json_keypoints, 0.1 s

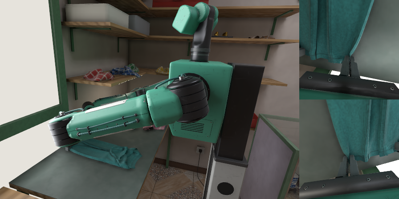R 725 -100 816, 18 9 -98, 6 99 10, 6. L 725 39 816, 17 -11 -98, 4 99 -10, 2. Base. Camera 56 732 1387, 25 -93 -28, -96 -28 5
{"right": {"points": [703.8, -111.2, 933.8, 724.5, -113.1, 814.9, 725.9, -87.6, 817.5]}, "left": {"points": [704.5, 51.5, 933.6, 725.2, 49.8, 814.9, 724.2, 27.5, 817.2]}, "base": [0.0, 0.0, 0.000]}

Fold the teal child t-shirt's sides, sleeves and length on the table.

{"right": {"points": [703.7, -111.5, 929.8, 724.1, -114.2, 810.8, 725.6, -87.6, 813.5]}, "left": {"points": [704.5, 50.7, 930.6, 725.1, 47.8, 811.9, 724.2, 28.0, 813.9]}, "base": [0.0, -0.1, -0.001]}
